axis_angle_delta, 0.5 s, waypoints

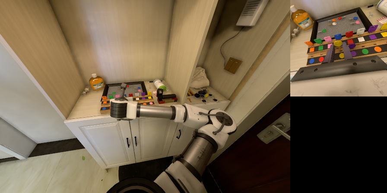R 725 14 82, 87 -4 -50, -4 -100 0, 25. Base. Head -12 38. Camera 255 -18 457, 77 -17 -61, -21 -98 0

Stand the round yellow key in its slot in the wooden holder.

position: 0.0 -0.1 -0.7; rotation: 0.78 -0.45 0.45 0.1; gripper: 0.0
head: -0.1 0.0
